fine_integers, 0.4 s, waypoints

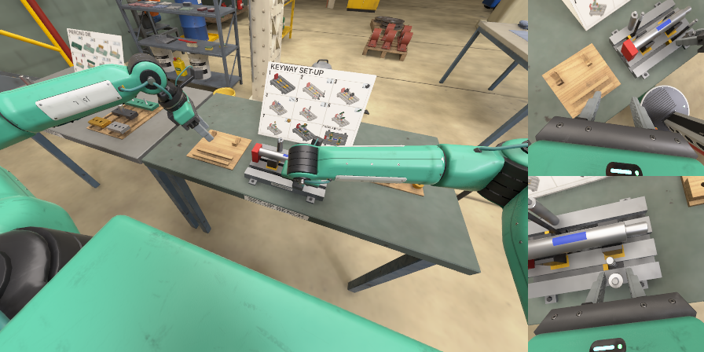R 529 50 60, 46 -1 -89, -1 -100 0, 38. L 509 375 191, 30 -30 -90, -71 -71 0, 55. Base. Camera 126 30 559, 59 23 -78, 36 -93 0
52892,4950,5982,30466,-78,7459,3757,50904,37512,19051,26935,-11128,6050,5478,0,0,0

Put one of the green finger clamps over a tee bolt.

52895,4885,9577,30584,759,7581,3757,50883,37472,19081,26939,-11133,6053,5478,-4,3,-1
